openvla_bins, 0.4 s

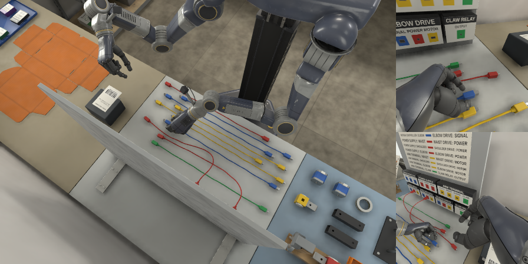R -264 -223 948, 55 59 59, -33 80 -50, 12, tips 15 28 125, 15 66 126, 6 44 74, -10 40 66, -22 39 60. L -122 -41 1139, -48 1 88, 55 -78 30, 12, tips 15 -28 124, 16 -65 125, 6 -44 74, -10 -40 66, -22 -39 60. Base. Camera 1056, -3 -38 -92

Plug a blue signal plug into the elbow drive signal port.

128 128 128 128 128 128 32 128 128 128 128 128 128 128 128 128 128 128 128 128 128 128 125 129 134 128 128 128 31 128 128 128 128 128 128 128 128 128 128 128 128 128 128 128 128 128 128
